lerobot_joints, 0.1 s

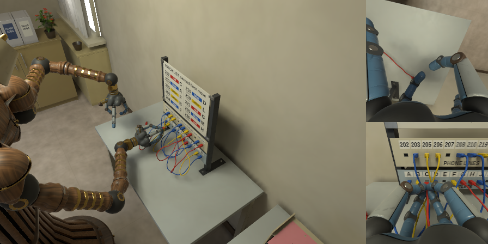R joints -4 39 -77 76 125 65 49, 774 263 903, 98 18 1, 13 -69 -71, 2, tips 0 -11 177, 11 0 177, 0 11 177, -11 0 178. L joints 82 91 -102 113 86 -78 6, 555 508 927, 0 -1 -100, -91 41 -1, 21, tips 0 21 163, 144 0 160, 0 -20 163, -146 0 157. Torso joints 322. Base. Camera 375 -920 2049, 33 68 -65, 91 -42 2
{"right_j1.pos": -3.9, "right_j2.pos": 38.8, "right_j3.pos": -77.2, "right_j4.pos": 76.1, "right_j5.pos": 125.3, "right_j6.pos": 65.1, "right_j7.pos": 49.0, "right_grip.pos": 1, "right_thumb_x.pos": 0.0, "right_thumb_y.pos": -10.9, "right_thumb_z.pos": 177.2, "right_index_x.pos": 11.4, "right_index_y.pos": -0.3, "right_index_z.pos": 177.5, "right_middle_x.pos": -0.2, "right_middle_y.pos": 10.7, "right_middle_z.pos": 177.5, "right_ring_x.pos": -11.3, "right_ring_y.pos": 0.1, "right_ring_z.pos": 177.9, "left_j1.pos": 82.0, "left_j2.pos": 90.8, "left_j3.pos": -102.0, "left_j4.pos": 112.6, "left_j5.pos": 86.2, "left_j6.pos": -78.2, "left_j7.pos": 6.3, "left_grip.pos": 11, "left_thumb_x.pos": 0.0, "left_thumb_y.pos": 20.6, "left_thumb_z.pos": 162.7, "left_index_x.pos": 143.8, "left_index_y.pos": -0.3, "left_index_z.pos": 159.6, "left_middle_x.pos": -0.1, "left_middle_y.pos": -19.6, "left_middle_z.pos": 162.5, "left_ring_x.pos": -146.2, "left_ring_y.pos": -0.1, "left_ring_z.pos": 157.4, "t1.pos": 322.0, "forward.pos": 0.0, "left.pos": 0.0, "turn_left.pos": 0.0}

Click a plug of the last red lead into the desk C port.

{"right_j1.pos": -5.9, "right_j2.pos": 39.8, "right_j3.pos": -75.8, "right_j4.pos": 71.8, "right_j5.pos": 125.5, "right_j6.pos": 63.7, "right_j7.pos": 51.0, "right_grip.pos": 0, "right_thumb_x.pos": 0.0, "right_thumb_y.pos": 1.4, "right_thumb_z.pos": 169.8, "right_index_x.pos": -6.6, "right_index_y.pos": -0.4, "right_index_z.pos": 166.0, "right_middle_x.pos": -0.2, "right_middle_y.pos": -7.3, "right_middle_z.pos": 166.0, "right_ring_x.pos": 7.7, "right_ring_y.pos": 0.1, "right_ring_z.pos": 165.9, "left_j1.pos": 82.0, "left_j2.pos": 90.9, "left_j3.pos": -102.0, "left_j4.pos": 112.6, "left_j5.pos": 86.1, "left_j6.pos": -78.2, "left_j7.pos": 6.5, "left_grip.pos": 11, "left_thumb_x.pos": 0.0, "left_thumb_y.pos": 20.6, "left_thumb_z.pos": 162.7, "left_index_x.pos": 146.4, "left_index_y.pos": -0.3, "left_index_z.pos": 157.0, "left_middle_x.pos": 0.0, "left_middle_y.pos": -19.6, "left_middle_z.pos": 162.7, "left_ring_x.pos": -146.5, "left_ring_y.pos": -0.1, "left_ring_z.pos": 157.6, "t1.pos": 322.0, "forward.pos": -0.1, "left.pos": 0.0, "turn_left.pos": 0.0}
